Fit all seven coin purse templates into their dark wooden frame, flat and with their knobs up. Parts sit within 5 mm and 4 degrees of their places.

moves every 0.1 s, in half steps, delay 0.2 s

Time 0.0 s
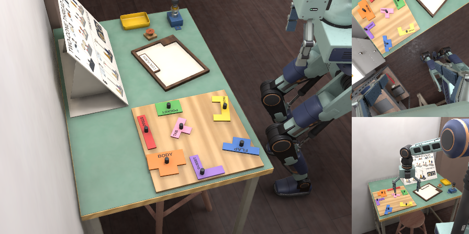C548 R586667472500600501500499600138e632573542

hold
B502502500
B506507500
B512515500
B517522500
B522527500
B524530500
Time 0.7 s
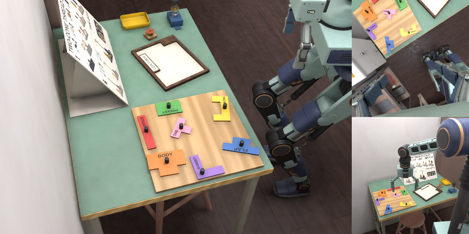C548 R583667468500600500500500600138e629573539

B526533500
B526533500
B525531500
B523528500
B519523500
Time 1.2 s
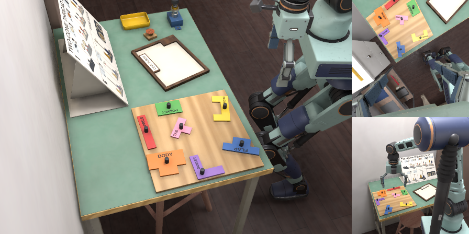C548 R569667450500600501500499600138e616573523

B514517500
B507509500
hold
hold
hold
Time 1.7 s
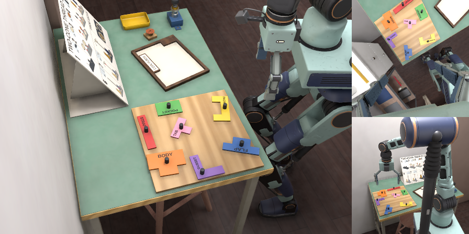C548 R561667441500600501500499600138e607573511

hold
hold
R478500507500500500460
R451502512500500500460
R427508518500500500460
R414512521500500500460
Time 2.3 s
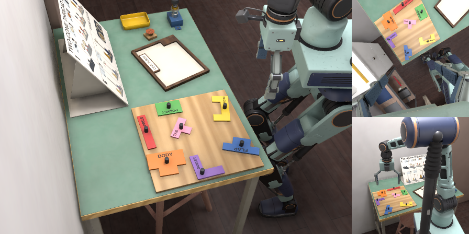C548 R560667442500600501500499600138e606573512

R405520525500500500460
R400528525499500502460
R400540525499502502460
R407552523499502502460
R413568523499500502500
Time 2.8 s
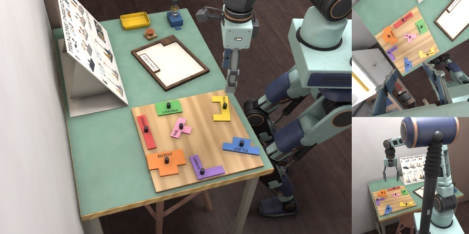C548 R537672448501600501500499600075e592577510

R425578518
R438588515
R451594512
R464598509
R476594504
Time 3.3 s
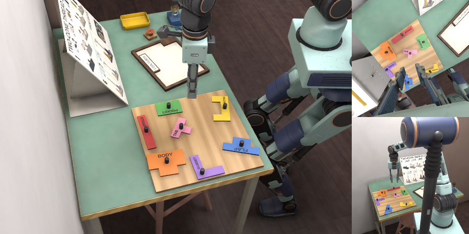C548 R515691453501600501500499600035e574587507

R487584503
R494568500
R498552499498502501500e478522498
R500538500
R499522502
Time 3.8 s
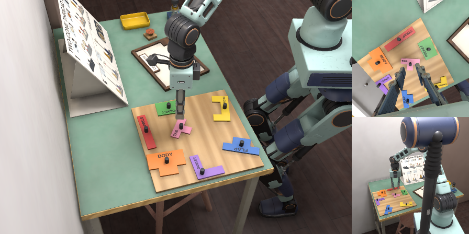C548 R508714455500600501500499600035e563597504

R500510500
R500506500
R500506500
hold
R500502500
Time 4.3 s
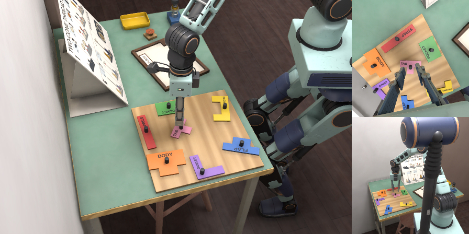C548 R508720455500600500501500600035e560599504

hold
hold
R505520497
R507536496
R507536498
R504522501500500500465
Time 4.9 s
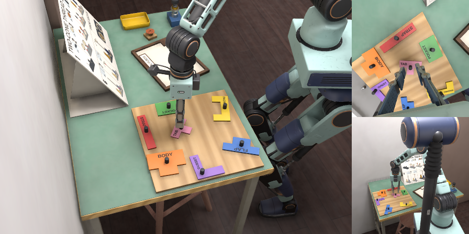C548 R509724455500600500501500600035e560600503

R500512500
R500506500
R500502500
hold
hold
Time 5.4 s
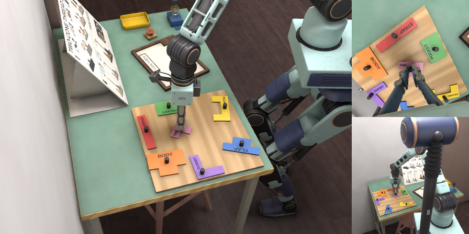C548 R510728454500600500501500600012e558602502

R500478500
R498454506500498500500
R492444531500488500500
R484452560500480500500
R479468579500470500500
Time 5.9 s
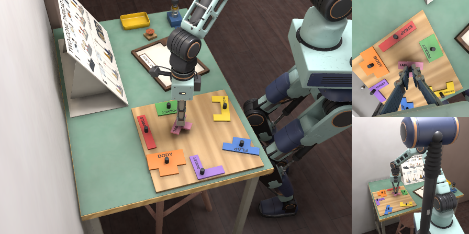C548 R509722455500600500499500600011e560600503

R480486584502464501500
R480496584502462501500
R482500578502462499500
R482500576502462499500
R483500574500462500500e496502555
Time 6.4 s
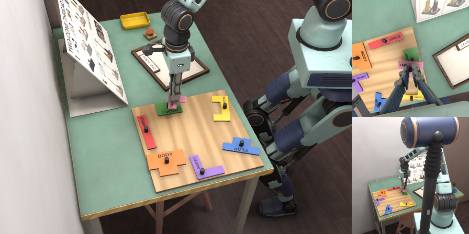C548 R505716475499600500472500596011e562595517

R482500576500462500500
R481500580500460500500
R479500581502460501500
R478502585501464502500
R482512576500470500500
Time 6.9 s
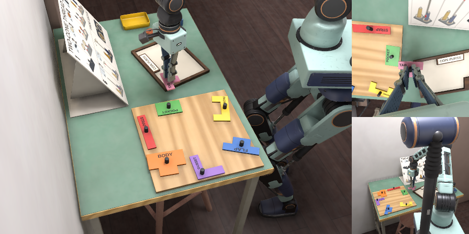C548 R499716498500600500437500577011e562595531

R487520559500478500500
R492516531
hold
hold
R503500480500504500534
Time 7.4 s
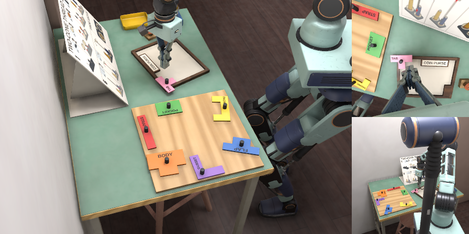C548 R496719513500600500422500563000e561598541

R508502461500506500500
R509504457500508500500
R506508469
R503510482500504500500
R501508490
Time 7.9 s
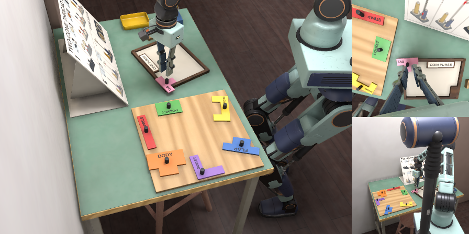C548 R497720506500600500425500567025e561597537

R501506496
hold
R500502500
hold
hold
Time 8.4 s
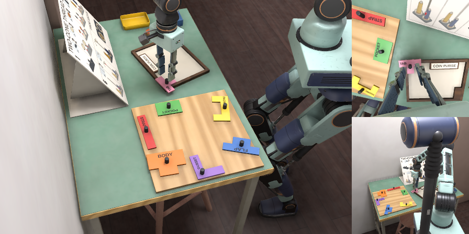C548 R497722504500600500426500567034e559598535

R501514498
R501528498
R500530500
R500522500500500500466
R500512500
R500506500
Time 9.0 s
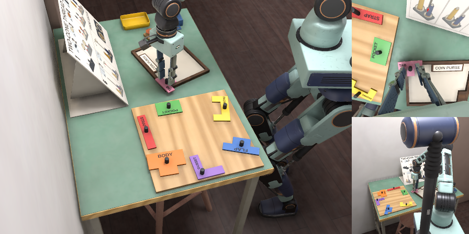C548 R497727504500600500426500567034e557600535

hold
hold
R500478500
R499456504500502500500
R496444522500504500500
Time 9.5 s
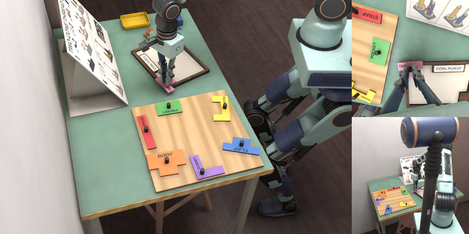C548 R497728504500600500426500567012e556601535

R494452538499506498500
R492482546499506498500
R492516537500506500500
R494532521
R498532508
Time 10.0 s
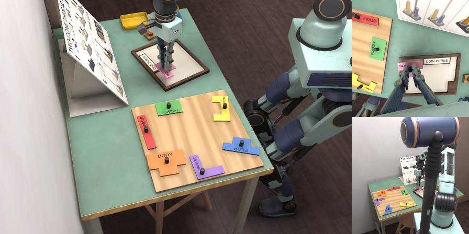C548 R496718511501600499429501571012e562597539

R500524500
R501516498
R502508501
R500504500
R500502500
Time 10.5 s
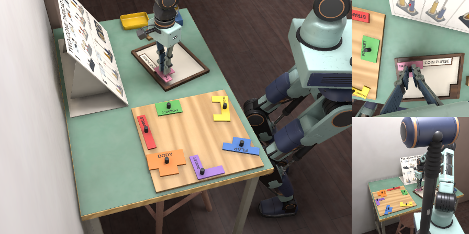C548 R496725513500600500430500571012e559600539

R500502500
hold
hold
R502510499
R502518499
R502520499
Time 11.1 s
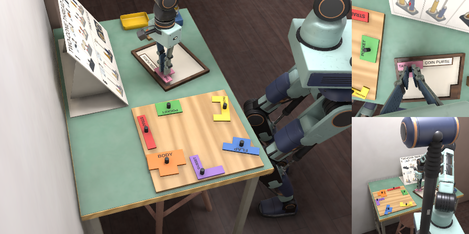C548 R496725513500600500430500571012e559600539

R502514501
R500510500
R499508498
hold
R498502499
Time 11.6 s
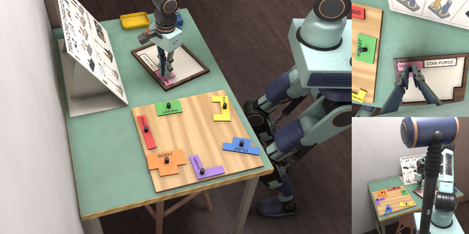C548 R496729513500600500430500571012e557602539

hold
R500502500
hold
hold
R500502500500500500511
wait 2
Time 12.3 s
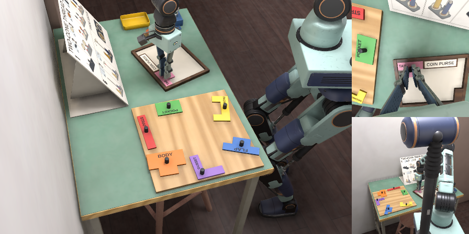C548 R496730513500600500430500571012e556602539

hold
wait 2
R500478500500500500511
R499458496
R496452474500496500500e511486497
R489458447501494498500
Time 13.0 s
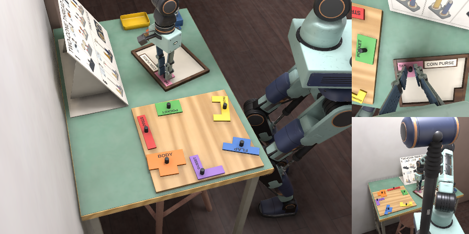C548 R496728513500600500430500571026e557601539

R484474426501492498500
R483488409500488500500
R480498402500486500500
R479500399500486500500
R481502400500486500500
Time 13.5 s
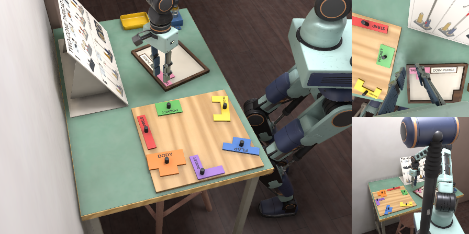C548 R493719497501600500425500566034e556601533

R481500400499486502500
R480500404499486502500
R481500408500486500500
R483502415500488500500
R485506424498490501500
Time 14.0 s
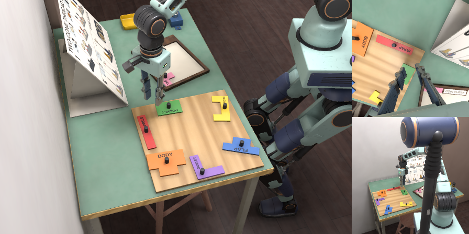C548 R487719470500600501417500556034e549610517

R487510441498494501500
R490512458499496502500
R495514474
R497514487
R499510496
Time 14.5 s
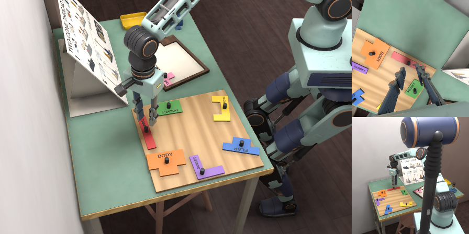C548 R483721452501600501413500549034e545619505

R501506498
R500502500
hold
hold
R500510500e494510507
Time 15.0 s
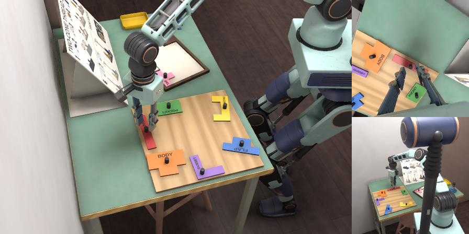C548 R483723450500600500413500549034e545621503

R500522500e491516504
R500526500
R500520500500500500466
R499512502
R498506501
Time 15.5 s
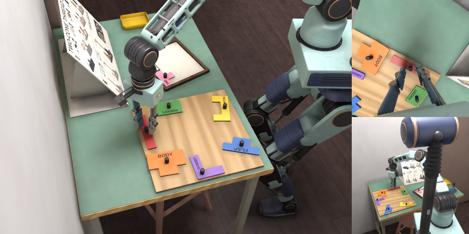C548 R483728450500600500413500549034e543623504

hold
hold
R500480500
R503458503
R511446521500508500500
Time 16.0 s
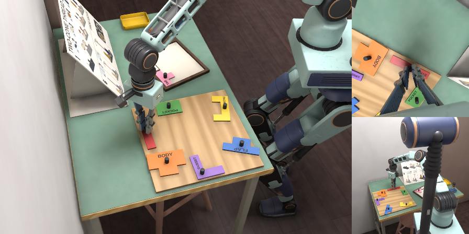C548 R483729450500600500413500549012e543624504

R523450547501518498500
R533464571499532498500
R540482585499542498500
R542494592501550498500
R544498592501554498500
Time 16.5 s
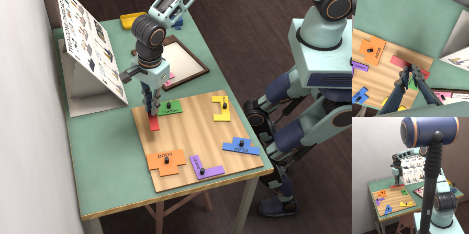C548 R488717462500600500423500564012e549612511

R544500592501558498500
R544498592501560498500
R544500592501560498500
R543500594502560499500
R543500594502556499500
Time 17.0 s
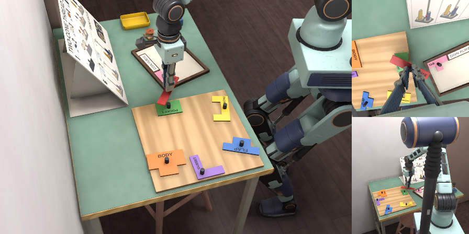C548 R500716487500600499466501594012e561596522

R541500587501550498500
R538504582500544500500e532478529
R535508573500534500500
R525520554501522498500
R516530535501514498500
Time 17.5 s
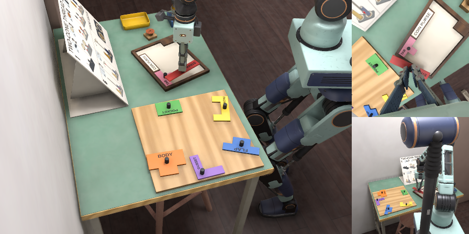C548 R512717511499600499514501599012e572587530

R508532517
R503528505
R500522500502500501500
R500514500
R501508498
